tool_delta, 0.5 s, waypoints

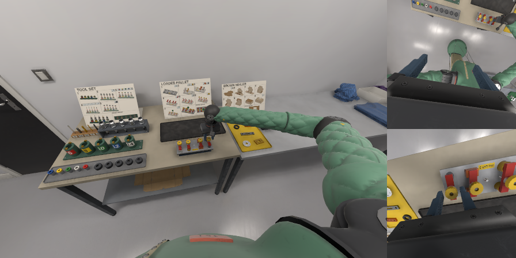R 101 642 551, 0 100 0, -98 0 -22, 40. L -320 -130 226, 0 100 0, 98 0 17, 110. Base. Head -10 45. Camera 740, 0 71 70, 100 0 0

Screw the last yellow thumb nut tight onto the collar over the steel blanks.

R500500499500500374500 L500500500 B500500500
